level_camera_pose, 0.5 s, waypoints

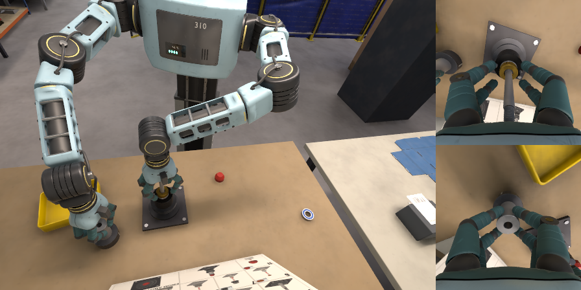R -251 615 242, 1 100 0, 20 0 98, 11, tips 19 -14 129, 19 14 129, -19 13 129, -19 -14 129. L -102 575 346, 0 100 1, 87 0 49, 39, tips 19 27 131, 19 -27 131, -19 -27 131, -19 27 131. Base. Camera 1544, 8 73 68, 99 -11 0
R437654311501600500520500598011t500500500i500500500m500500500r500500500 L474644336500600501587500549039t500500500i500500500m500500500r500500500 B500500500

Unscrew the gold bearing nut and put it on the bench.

R437654311500600500520500598000t499512495i501478489m501480490r501522488 L475646336500600500587500549036t500497500i500503500m500503500r500497500
